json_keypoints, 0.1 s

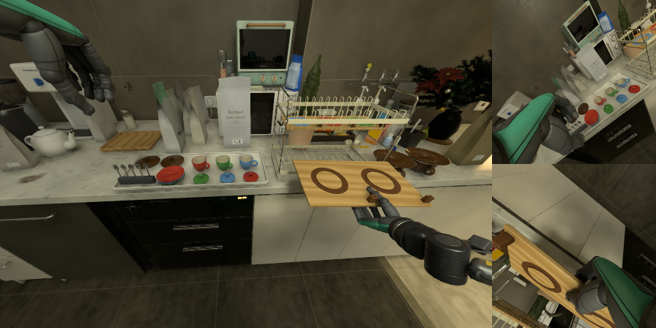R 487 -367 111, 98 -1 22, 22 -2 -98, 2, tips 16 36 124, 21 53 126, 4 53 125, -13 51 122, -27 49 109. L 421 249 398, 17 1 -99, -99 1 -17, 30, tips 15 -24 125, 21 -69 125, 4 -69 125, -12 -70 122, -27 -72 109. Base. Head 0 30. Camera 138 0 470, 81 0 -59, 0 -100 0
{"right": {"points": [370.3, -366.1, 84.6, 485.0, -366.7, 121.4, 489.8, -367.2, 100.1], "thumb": [15.7, 35.9, 123.9], "index": [21.2, 52.9, 126.0], "middle": [4.0, 52.6, 124.7], "ring": [-12.6, 51.1, 121.8], "little": [-27.5, 48.7, 109.3]}, "left": {"points": [400.3, 248.0, 516.7, 395.9, 249.2, 394.2, 445.2, 248.8, 402.7], "thumb": [14.8, -24.0, 124.8], "index": [21.5, -69.1, 125.4], "middle": [4.3, -69.0, 125.4], "ring": [-12.2, -69.8, 121.9], "little": [-27.3, -71.5, 109.4]}, "base": [0.0, 0.0, 0.000], "head": [0.001, 0.519]}

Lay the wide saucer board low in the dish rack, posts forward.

{"right": {"points": [377.7, -364.2, 83.7, 492.8, -365.1, 118.9, 497.1, -365.7, 99.4], "thumb": [20.4, 74.9, 102.5], "index": [18.4, 24.2, 110.1], "middle": [4.4, 47.4, 122.5], "ring": [-12.0, 47.8, 120.5], "little": [-26.2, 47.8, 108.6]}, "left": {"points": [399.9, 248.4, 516.7, 395.5, 249.5, 394.2, 445.0, 249.1, 402.7], "thumb": [14.7, -24.0, 124.8], "index": [21.5, -69.1, 125.3], "middle": [4.4, -68.8, 124.7], "ring": [-12.2, -69.9, 121.8], "little": [-27.9, -71.9, 109.3]}, "base": [0.2, -0.2, 0.000], "head": [0.002, 0.521]}
